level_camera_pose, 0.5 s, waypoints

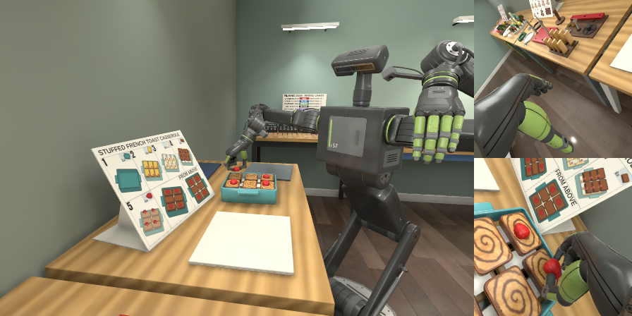R -5 305 1050, 0 100 1, -92 0 -39, 14, tips 17 27 106, 17 67 108, 6 44 70, -10 41 62, -21 40 56. L 391 107 523, -1 100 0, 57 1 82, 96, tips 15 12 123, 21 -106 124, 4 -106 125, -13 -107 122, -28 -104 102. Base. Camera 1247, 0 23 97, 100 0 0
R499576512500600501408500461014t500500500i500500500m500500500r500500500l500500500 L598527381499600500557501582096t500500500i500500500m500500500r500500500l500500500 B500500500

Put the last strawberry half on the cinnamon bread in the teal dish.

R499581512501600500407501463011t500502500i500499500m500500501
